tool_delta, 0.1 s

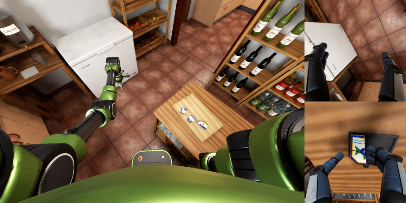R 669 899 -87, 5 100 -6, -60 8 79, 57, tips 0 -38 145, 12 37 147, -12 36 146. L -255 773 616, -2 88 48, 4 48 -88, 126, tips 0 75 145, 12 -74 147, -12 -74 147. Base. Camera 997, 0 88 47, 100 0 0

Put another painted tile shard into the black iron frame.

R500530498499500505513t500490500i500510499m500510500 L500500500500500500500 B500500500
